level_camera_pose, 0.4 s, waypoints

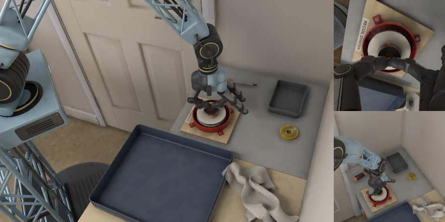R 33 860 773, 0 100 0, 100 0 -8, 3, tips 0 -14 158, 30 109 169, 0 12 161, -30 114 166. Base. Camera 936, -11 74 66, 99 14 0
R508715443500600500600500492003t500500500i500500500m500500500r500500500 B500500500

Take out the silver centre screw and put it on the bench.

R508711443500600500600500492000t500501500i500499501m500496497r500499500
